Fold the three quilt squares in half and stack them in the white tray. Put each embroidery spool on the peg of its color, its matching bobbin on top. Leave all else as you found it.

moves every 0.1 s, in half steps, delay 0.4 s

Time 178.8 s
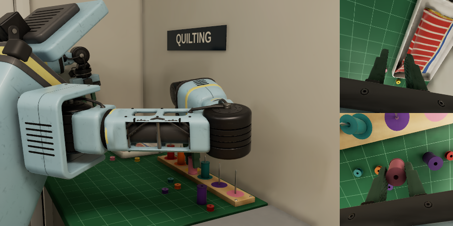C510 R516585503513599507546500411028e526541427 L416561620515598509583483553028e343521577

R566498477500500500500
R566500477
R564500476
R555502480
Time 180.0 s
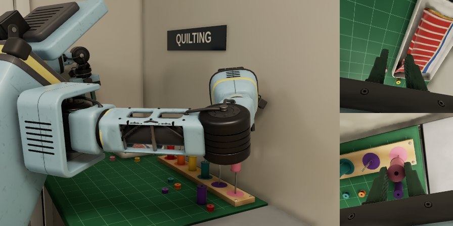C510 R545576492512599506546500411027e523541417 L416561620515598509583483553028e343520577

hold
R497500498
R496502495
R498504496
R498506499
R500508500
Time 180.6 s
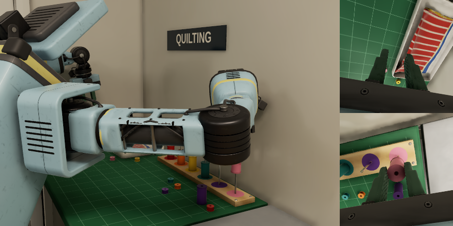C510 R546577492512599506546500411027e523541417 L416561620515598509583483553028e343520577

R500510500
R500512500
R500514500
R500518500
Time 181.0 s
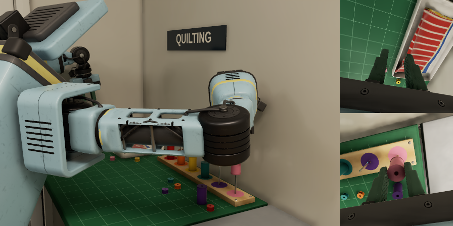C510 R545578492512599506546500411027e523541416 L416561620515599509583483553028e343520577

R500520500
R500524500
R500530500
R500530500
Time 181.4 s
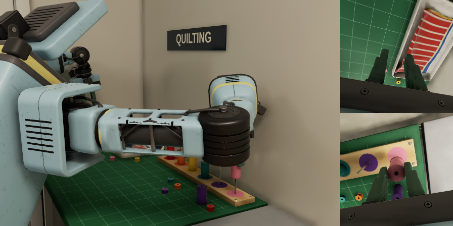C510 R545581492512599506546500411027e523541415 L416561620515599509583483553028e343520577

R500530500
R500528500
R498526499
R498524499
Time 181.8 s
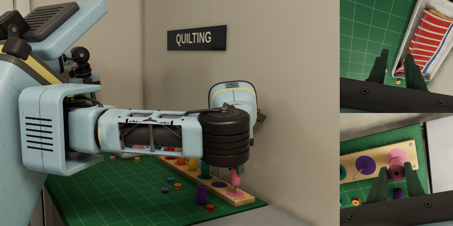C510 R545587492512599506546500411027e523542415 L416561620515598509583483553028e343520577

R498522499
R498520499
R498524499
R498524499
